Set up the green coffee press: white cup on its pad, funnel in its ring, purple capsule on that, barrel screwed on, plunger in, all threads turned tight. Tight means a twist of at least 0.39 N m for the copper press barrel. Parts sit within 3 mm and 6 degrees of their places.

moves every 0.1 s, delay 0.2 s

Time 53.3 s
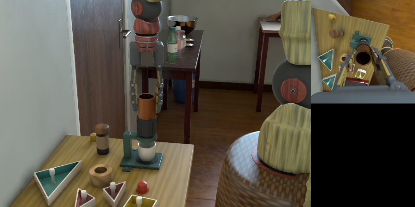C522 R496613524500600500600500508051e556468482

hold
hold
hold
R501499500500508500500
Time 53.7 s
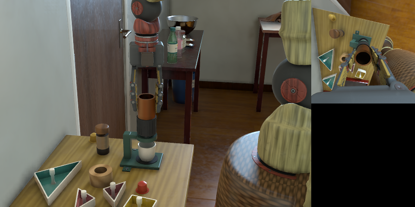C522 R496613524500600500600500508051e556468482

R501499500500520500500
R501499500500533500500
R501499500500545500500
R501499499500551500500
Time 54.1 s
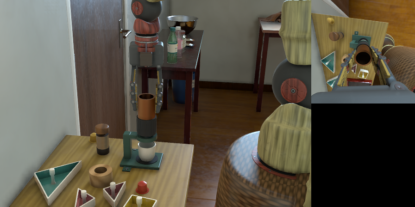C522 R496613524500600500599500488050e556468482

R501499499500553500500
R501499499499553500500
R501499499499553500500
R501499499499553500500
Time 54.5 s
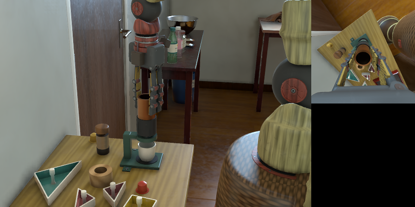C522 R496613524500600501564500423050e556468481

R501499499499553501500
R501499499499553501500
R501499499499553501500
R500499499499553501500
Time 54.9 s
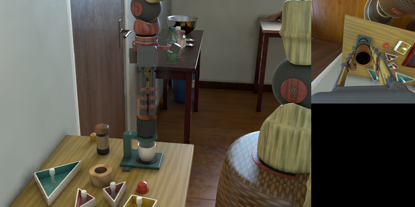C522 R496613524501600501490501400050e556468481

R500499499499553501500
R500499499500553501500
R500499499500553501500
R500499500500554502500
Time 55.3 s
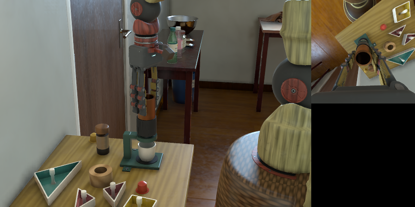C522 R496613524501600500422501437050e556468482

R500499500500554502500
R500499500500553502500
R500499500500553502500
R500499500500553502500
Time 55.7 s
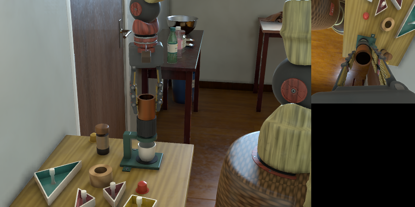C522 R496613524501600500401501512050e556469482

R500499500501553501500
R500499500501553501500
R500499500501553501500
R500499500501553501500
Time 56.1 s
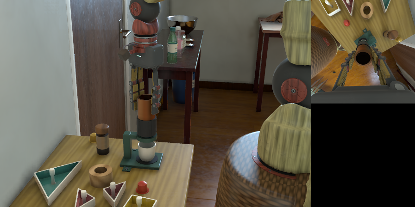C522 R496613524501600499439501579050e556469482

R501499500501553501500
R501499500501547501500
R501499500501537501500
R501499500501524500500
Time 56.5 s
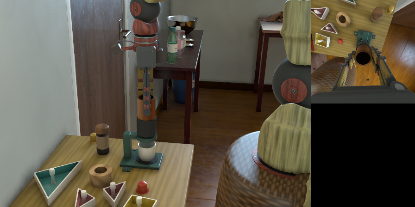C522 R496613524501600499512501599050e556469482

R501499500501510500500
R501499500501502500500
hold
R501499500501500500514
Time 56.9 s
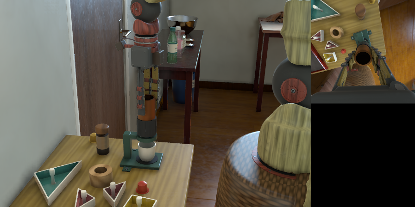C522 R496613524500600499540501591050e556469482

hold
hold
hold
hold
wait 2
